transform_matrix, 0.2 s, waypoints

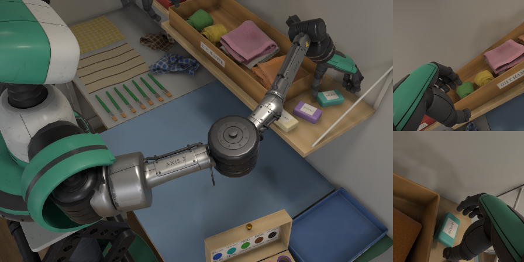R 695 -240 427, 2 -12 -99, 95 -31 5, 77, tips 15 1 124, 21 93 125, 4 93 125, -13 93 121, -28 95 107. L 455 194 520, 43 0 -90, -90 1 -43, 49, tips 15 -15 124, 21 -79 125, 4 -79 126, -13 -80 121, -28 -82 109. Base. Camera -26 -653 1092, 38 55 -75, 83 -56 1
right matrix: 0.311 0.950 0.018 0.695 0.944 -0.307 -0.121 -0.240 -0.110 0.055 -0.992 0.427; gripper: 0.077; thumb: 0.015 0.001 0.124; index: 0.021 0.093 0.125; middle: 0.004 0.093 0.125; ring: -0.013 0.093 0.121; little: -0.028 0.095 0.107
left matrix: -0.013 -0.901 0.434 0.455 -1.000 0.012 -0.005 0.194 -0.001 -0.434 -0.901 0.520; gripper: 0.049; thumb: 0.015 -0.015 0.124; index: 0.021 -0.079 0.125; middle: 0.004 -0.079 0.126; ring: -0.013 -0.080 0.121; little: -0.028 -0.082 0.109
base: 0.000 0.000 0.000

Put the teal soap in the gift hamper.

right matrix: 0.325 0.946 0.024 0.697 0.940 -0.320 -0.121 -0.240 -0.107 0.062 -0.992 0.419; index: 0.021 0.092 0.125; little: -0.027 0.095 0.107
left middle: 0.004 -0.079 0.125
